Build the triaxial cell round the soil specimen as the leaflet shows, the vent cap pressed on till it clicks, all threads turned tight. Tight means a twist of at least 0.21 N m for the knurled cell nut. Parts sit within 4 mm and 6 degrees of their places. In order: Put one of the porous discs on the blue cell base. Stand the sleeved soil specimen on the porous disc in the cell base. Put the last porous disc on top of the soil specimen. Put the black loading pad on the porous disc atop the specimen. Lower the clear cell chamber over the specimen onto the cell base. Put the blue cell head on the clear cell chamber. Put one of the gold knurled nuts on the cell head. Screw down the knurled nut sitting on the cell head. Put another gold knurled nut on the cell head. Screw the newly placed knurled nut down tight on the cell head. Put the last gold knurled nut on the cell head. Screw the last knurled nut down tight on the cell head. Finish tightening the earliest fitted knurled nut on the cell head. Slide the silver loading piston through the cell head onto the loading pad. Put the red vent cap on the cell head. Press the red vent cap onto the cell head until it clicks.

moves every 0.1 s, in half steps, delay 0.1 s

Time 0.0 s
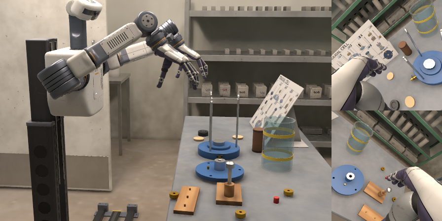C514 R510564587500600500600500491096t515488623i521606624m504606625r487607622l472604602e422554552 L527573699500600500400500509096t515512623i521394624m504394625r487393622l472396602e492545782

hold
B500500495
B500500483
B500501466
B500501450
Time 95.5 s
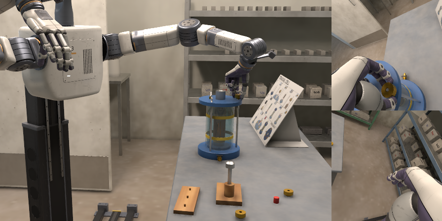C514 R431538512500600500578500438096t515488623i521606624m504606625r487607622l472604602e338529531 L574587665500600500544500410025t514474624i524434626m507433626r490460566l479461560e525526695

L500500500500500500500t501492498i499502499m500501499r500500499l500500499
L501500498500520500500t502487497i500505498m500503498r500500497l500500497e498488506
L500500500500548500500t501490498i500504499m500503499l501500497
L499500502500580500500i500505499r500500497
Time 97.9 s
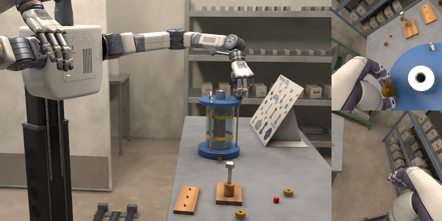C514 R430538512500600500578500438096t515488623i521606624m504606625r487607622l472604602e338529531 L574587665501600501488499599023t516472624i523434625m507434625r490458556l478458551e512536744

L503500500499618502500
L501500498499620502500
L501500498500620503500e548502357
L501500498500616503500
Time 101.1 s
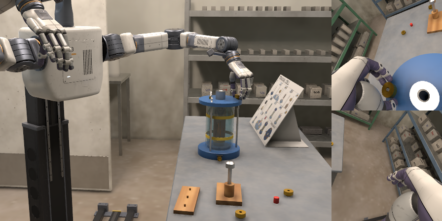C514 R431538512500600500578500438096t515488623i521606624m504606625r487607622l472604602e339529531 L574588665499600500447499585033t515477624i524429626m507429625r490460565l479461559e509536748

L503502500500400500500
L503500500500394500500
L501500498501388498500e536474442
L501500498500382500500
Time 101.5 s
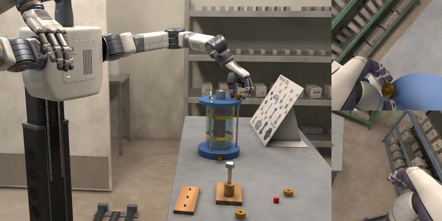C514 R431538512500600500578500438096t515488623i521606624m504606625r487607622l472604602e339529531 L574588665499600500404499529033t515477624i524429626m507429625r490460566l479461559e511535746

L501500498500378500500
L502500501502378501500e546472395
L500500500502378501500
L500500500502378501500
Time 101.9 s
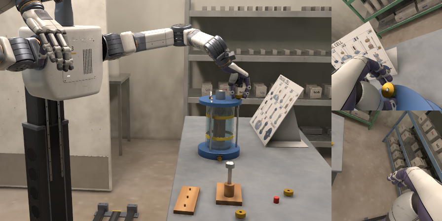C514 R430538512500600500578500438096t515488623i521606624m504606625r487607622l472604602e338529531 L574588665500600499411499454033t515477624i524429626m507429625r490460566l479461559e519530731

L498502499502378501500e530500393
L498502499502378504500e521490394
L498502499502378504500e513480395
L500498500502384501500t500495500i500507500m500505500
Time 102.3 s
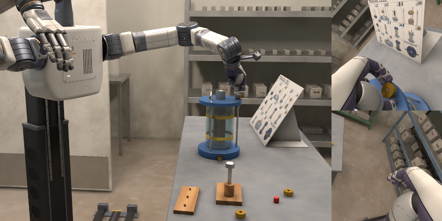C514 R431538512500600500578500438096t515488623i521606624m504606625r487607622l472604602e338529531 L574588665500600499469499405033t515477624i524429626m507429625r490460566l479461559e524528711

L500498500501396498500e505502427
L500500500500418500500i500507499m500505500e501500444
L500500500500444500500t500496500i499502499m500505500e499494460
L500500500500468500500t501500500i499502500m499500500
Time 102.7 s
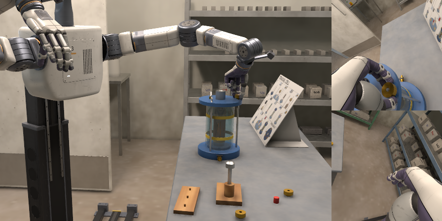C514 R431538512500600500578500438096t515488623i521606624m504606625r487607622l472604602e338529531 L574588665500600500536500407025t515474624i525434626m507433625r490460566l479461559e525527697

L498500499500484500500t501495499i499504499m499502499e498494486
L500500500500500500500t502491498i499507499m500503498r500500497l500499498
L500500500500518500500t501491498l501500497
L500500500500546500500m500504499r500500497l501499497
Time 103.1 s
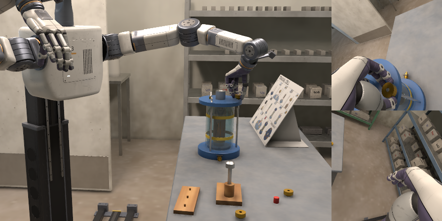C514 R431538512500600500578500438096t515488623i521606624m504606625r487607622l472604602e338529531 L574587665500600500550500413024t514473624i524435626m506434625r490460565l479461559e525526693

L500500500500580500500r500500497l501499498
L500500500500606500500r500500497l500500498
L500500500500616500500m500503499l500500498e487466574
L500500500500618500500t500491498i499507498r500500497l500500498
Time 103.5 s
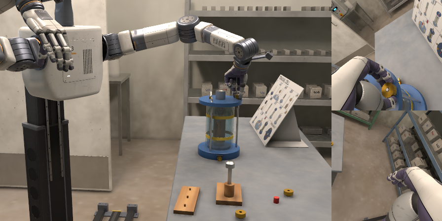C514 R431538512500600500578500438096t515488623i521606624m504606625r487607622l472604602e338529531 L574588665500600500517500401023t515473624i524435626m506435625r490460562l479460556e524522701

L500500500500618500500t500489498m500504499l500499498
L500502500499620502500t500488497i499508498r500499497l500499498e482526611
L500500500499620502500t500490498i499507498l500499498
L500500500500618500500t500493498i499506498m500503499
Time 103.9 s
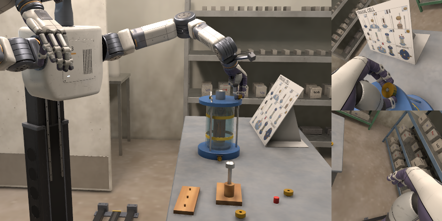C514 R430538512500600500578500438096t515488623i521606624m504606625r487607622l472604602e338529531 L574588665500600500444500417023t515473624i524435626m506435625r490460559l478460553e521520718

L500500500500618500500t500491498i499507498r500499499l500499499
L500500500500618500500t500489497m500504498
L500500500498618499500t500488497r500499499
L500500500498614499500r500499499
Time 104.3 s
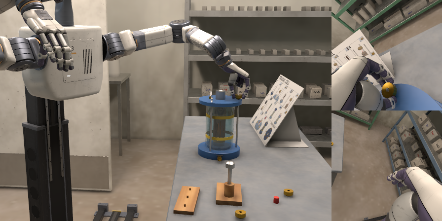C514 R431538512500600500578500438096t515488623i521606624m504606625r487607622l472604602e338529531 L574588665499600500402499480023t515473624i524436626m506435625r490459557l478458551e515528738

L500500500498606499500r499498499
L500500500500600500500i498507498
L500500500500594500500e491504511
L500500500500592500500t500490497m500504499
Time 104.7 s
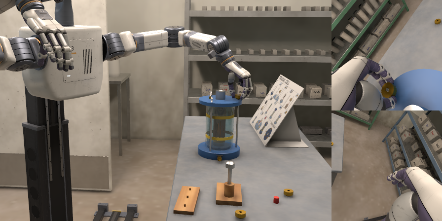C514 R431538512500600500578500438096t515488623i521606624m504606625r487607622l472604602e338529531 L574588665500600500417500556022t515473624i524436626m506435625r490457556l478458551e509534748

L502500501500590500500t500489497e511506486
L500500500500592500500e520516475
L500500500500594500500e529520461
L500500500500602500500
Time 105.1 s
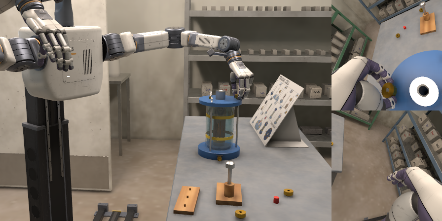C514 R430538512500600500578500438096t515488623i521606624m504606625r487607622l472604602e339529531 L574588665500600501455499590023t515473624i524436626m506435625r489457556l478458551e510535746

L501500498500610500500
L501500498499618502500
L501500498499620502500
L500500500502622501500
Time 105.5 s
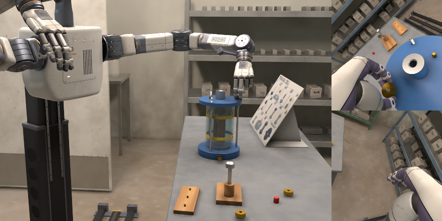C514 R430538512500600500578500438096t515488623i521606624m504606625r487607622l472604602e339529531 L574588665501600500529500596023t515473624i524435626m506435625r489457556l478458551e518537733

L498500499503620500500e540494355
L498500499503606500500t498489498i499508498
L498500499502582501500
L498500499502552501500
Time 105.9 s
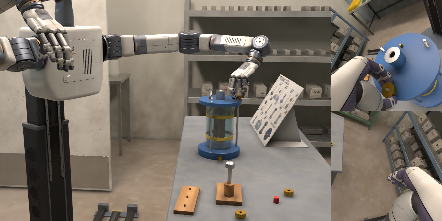C514 R431538512500600500578500438096t515488623i521606624m504606625r487607622l472604602e338529531 L574588665501600499587500550023t515472624i524435626m506435625r489457556l478458551e525537709

hold
hold
hold
Lt497489497
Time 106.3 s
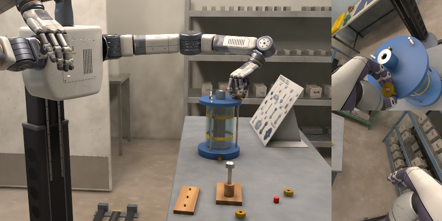C514 R431538512500600500578500438096t515488623i521606624m504606625r487607622l472604602e338529531 L574588665500600498596500529022t515473625i524435626m506435625r489457556l478458551e526537701

Lt498493498i499505499m500503499
L498500499503496500500t500498500i500501500m500501500
L498500499503486500500t501502500i500498500m500498500
L500500500503462500500t500503500i500496500m500496500
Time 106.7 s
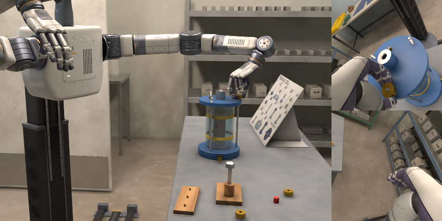C514 R431538512500600500578500438096t515488623i521606624m504606625r487607622l472604602e338529531 L574588665500600499595500530023t515473625i524435626m506435625r489457556l478458551e526537701

L500500500502436501500t500505500i500492500m500493500r500501501l500500501e490492574
L500502503502408501500i499494499m500496500r500502504l501502503
L500500503500390500500t500502499i499497499m500498500r500501503l501503504
L500500503500380500500r500501506l500501504
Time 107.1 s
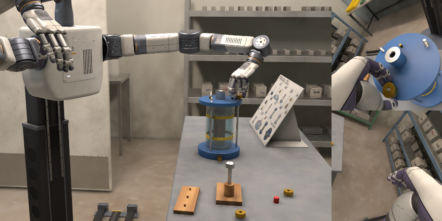C514 R431538512500600500578500438096t515488623i521606624m504606625r487607622l472604602e338529531 L574588665500600500584500555033t515477625i524429626m506430625r490458556l478458552e525536713

L499498502498380499500t500499500i500501500l500500502e448496632
L497498500498380499500r500500502l500500502
L497498500498382499500r500500502l501500502
L498500499497390500500r500500502
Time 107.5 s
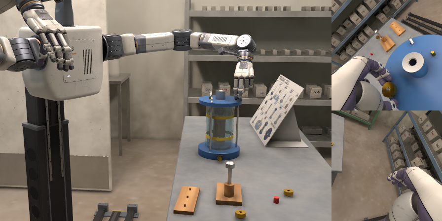C514 R431538513500600500578500438096t515488623i521606624m504606625r487607622l472604602e338529531 L574588665500600501523499597035t515478624i524428625m506429625r490459563l478460556e516536736

L500500500498400499500l501500502
L500502500498406499500r500500502
L500500500500408500500
L500500497500406500500r500501501l500501501e494492508
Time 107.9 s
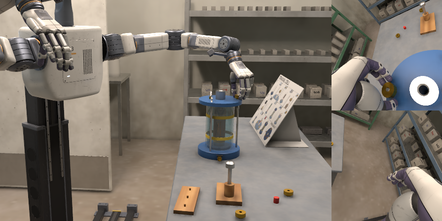C514 R431538512500600500578500438096t515488623i521606624m504606625r487607622l472604602e338529531 L574588665500600501449499586034t515478625i524429625m506429625r490459565l479460558e509537748

L501498498500404500500
L501500498498400499500
L500500500500394500500e526482462
L501500498500388500500
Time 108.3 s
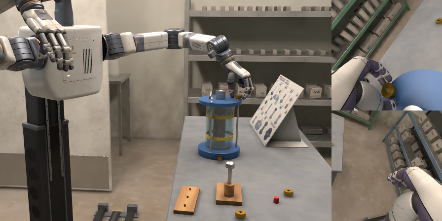C514 R431538512500600500578500438096t515488623i521606624m504606625r487607622l472604602e338529531 L574588665499600500413499548034t515478625i524429625m506429625r490460566l478461559e510536747

L503498500501382498500e544466420
L501502498503380500500
L501500498502378501500
L500500500502378501500e541480389
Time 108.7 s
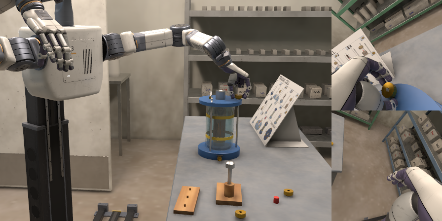C514 R431538512500600500578500438096t515488623i521606624m504606625r487607622l472604602e338529531 L574588665500600499402500479034t515478625i524429625m506429625r490460566l478461559e517531734

L500500500502378501500
L500500500502380501500
L498502499500378503500e519492397
L498502499500380503500t500498500m500501500e511486404
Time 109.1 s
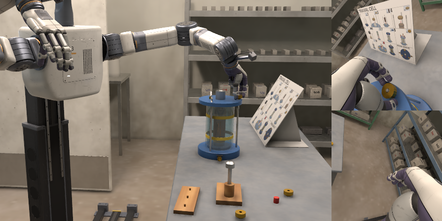C514 R431538512500600500578500438096t515488623i521606624m504606625r487607622l472604602e338529531 L574587665501600499455500411034t515478625i524429625m506429625r490460566l478461559e523529715

L498500499502388501500t500494500i500504500m500505500e505482411
L498498499500400500500e505492424
L500498500500422500500t500494500i500504500m500505500
L502498501500446500500t500497500i500505500m500505500e499502466
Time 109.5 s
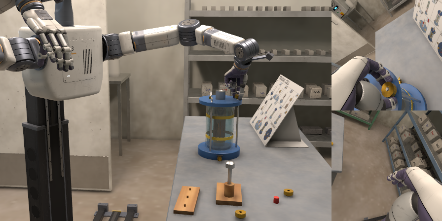C514 R431538512500600500578500438096t515488623i521606624m504606625r487607622l472604602e338529531 L574588665500600500526500403026t515474625i524432625m506433625r490460566l478461559e525526698

L500500503500470500500t501497499i500501500m500502499
L500500500500486500500t502492497i499502499m500503498r500500499l501499499
L500502500500504500500t503487497i499503499m500505498r500500497l501499497
L500502500500524500500t503487497i499504499m500505498e498488509
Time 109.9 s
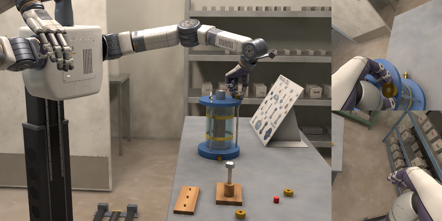C514 R431538512500600500578500438096t515488623i521606624m504606625r487607622l472604602e338529531 L574588665500600500550500413025t514473625i524433625m506434625r490460566l478461559e525527694

L500500503500554500500r500500497l501500497
L500500503500586500500t501489497i500505499m500506498r500500497l501500498
L500500503500608500500m500505498l500500498e491468565
L502500501500616500500r500500497l500500498
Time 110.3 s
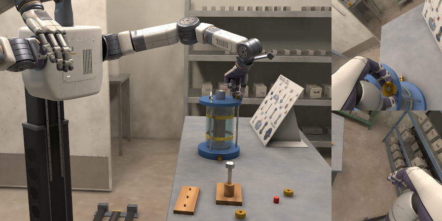C514 R430538512500600500578500438096t515488623i521606624m504606625r487607622l472604602e338529531 L574588665500600500530500405023t516471624i523432625m506434625r490460562l479460556e524524698

L502500501500618500500
L502500501500618500500r500499497l500499498
L502500501500620500500e479520609
L503500500500618500500
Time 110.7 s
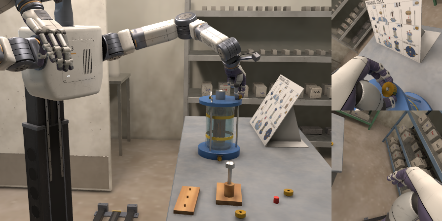C514 R430538512500600500578500438096t515488623i521606624m504606625r487607622l472604602e338529531 L574588665500600500448500415023t515472624i524433625m506434625r490460559l479460553e522520714

L503500500498618499500t500489497r500499498l500499498
L503500500498618499500
L503500500498618499500
L503500500500618500500r500498499
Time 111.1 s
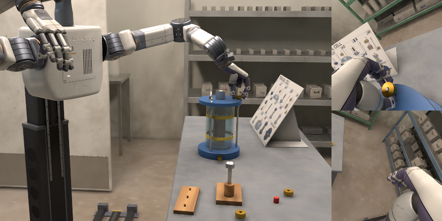C514 R430538512500600500578500438096t515488623i521606624m504606625r487607622l472604602e338529531 L574588665500600500403500475023t515472624i524434625m506435625r490459557l478459551e516526734

L503500500500614500500
L501500498500606500500
L501500498498598499500
L501500498498594499500
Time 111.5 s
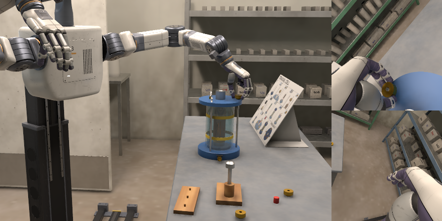C514 R431538513500600500578500438096t515488623i521606624m504606625r487607622l472604602e338529531 L574588665499600501411499546023t515472624i524434625m506435625r490457556l478459551e509533747

L501500498498590499500
L501500498500590500500
L500500497500594500500e526512467
L500500497500600500500
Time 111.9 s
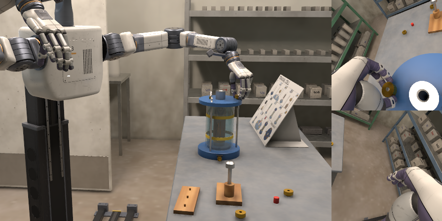C514 R430538512500600500578500438096t515488623i521606624m504606625r487607622l472604602e338529531 L574588665500600500452500587023t516472624i524433625m506435625r490457556l478459551e509535748

L500500497500608500500
L500500497500616500500
L498500496502620501500
L497500497502620501500
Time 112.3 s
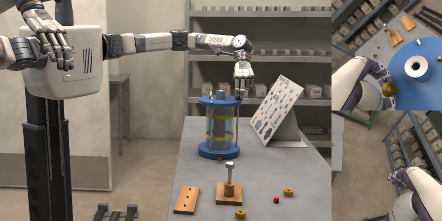C514 R431538513500600500578500438096t515488623i521606624m504606625r487607622l472604602e338529531 L574588665501600500517500599023t516472624i524433625m506435625r490457556l478459551e517537736

L497502497502620501500t498489497m500504499e547500358
L497500497502618501500
L497498497502602501500
L497500497503578503500
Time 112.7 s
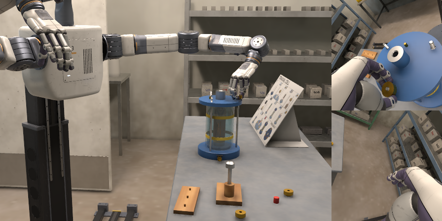C514 R431538512500600500578500438096t515488623i521606624m504606625r487607622l472604602e338529531 L574588665501600499581500559023t516471624i524433625m506434625r490457556l478459551e525537712

L497500500504546501500
L497500500504522501500
L497498500503506500500
hold
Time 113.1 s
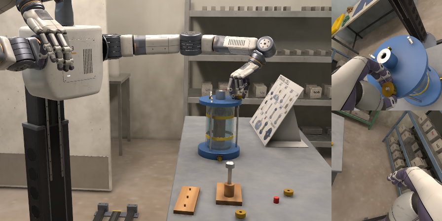C514 R431538512500600500578500438096t515488623i521606624m504606625r487607622l472604602e338529531 L574588665500600499596500527023t515472624i524433625m506435625r490457556l478459551e526538699

hold
hold
L497500500502496501500t499494499i499502500m500502500
L497500500502490501500t500499500i500499500m500501500
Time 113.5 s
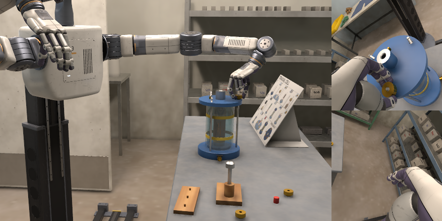C514 R431538512500600500578500438096t515488623i521606624m504606625r487607622l472604602e338529531 L574588665500600499596500527023t515472624i524433625m506435625r490457556l478459551e526538699

L497500500500468500500t500502500i500498500m500498500e499494540
L498500499501442498500t500504500i500496500m500495500
L500500503501412498500i500496500
L500500503500392500500i500498500e474498631
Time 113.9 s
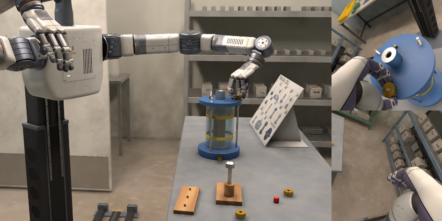C514 R431538512500600500578500438096t515488623i521606624m504606625r487607622l472604602e338529531 L574588665500600500590500544028t515475625i524431625m506433625r490457556l478459551e526537705

L499498504500380500500
L499498502499376502500t500501500m500499500r500501502l500501501
L499498502498378499500r500502506l501502505e444494624
L500500500498378499500r500502504l500501504
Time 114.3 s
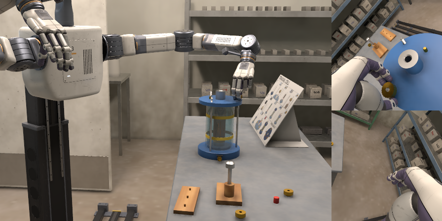C514 R431538512500600500578500438096t515488623i521606624m504606625r487607622l472604602e338529531 L574588665499600501529499596033t515477625i524429625m506429625r490458557l478459551e520537729

L498500499498388499500r500502507l501501506
L498500499498398499500
L500498500498404499500r500500504l501501504
L500498500498406499500r500500502l500500502
